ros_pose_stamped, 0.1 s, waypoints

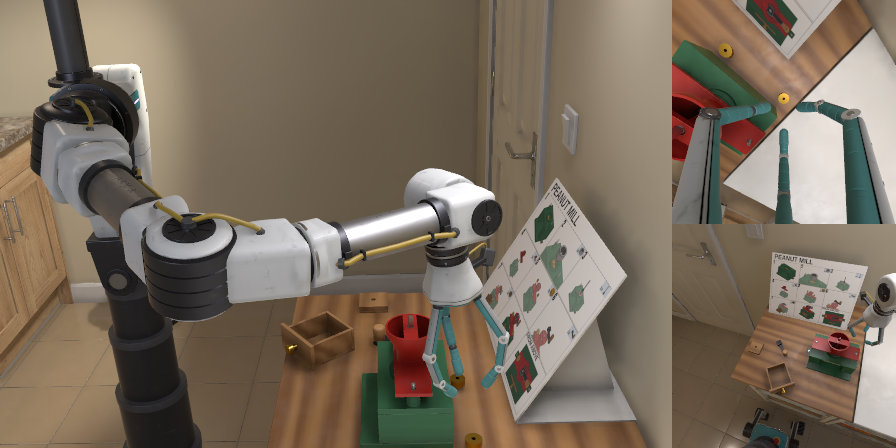R 585 -327 125, 13 -3 -99, 18 -98 5, 45, tips 0 -29 199, 25 14 200, -25 14 199. Camera 430 -1231 779, -2 92 -40, 100 0 -6
pose: {position: {x: 0.5851, y: -0.3265, z: 0.1246}, orientation: {x: 0.993, y: 0.094, z: 0.062, w: 0.019}}
gripper: {position: 0.0453}
thumb: {thumb_x: 0.0000, thumb_y: -0.0295, thumb_z: 0.1991}
index: {index_x: 0.0247, index_y: 0.0142, index_z: 0.1995}
middle: {middle_x: -0.0253, middle_y: 0.0144, middle_z: 0.1995}

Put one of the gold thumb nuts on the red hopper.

pose: {position: {x: 0.5854, y: -0.3265, z: 0.1151}, orientation: {x: 0.995, y: 0.077, z: 0.065, w: 0.019}}
gripper: {position: 0.0459}
thumb: {thumb_x: 0.0000, thumb_y: -0.0297, thumb_z: 0.1991}
index: {index_x: 0.0250, index_y: 0.0145, index_z: 0.1996}
middle: {middle_x: -0.0254, middle_y: 0.0145, middle_z: 0.1995}
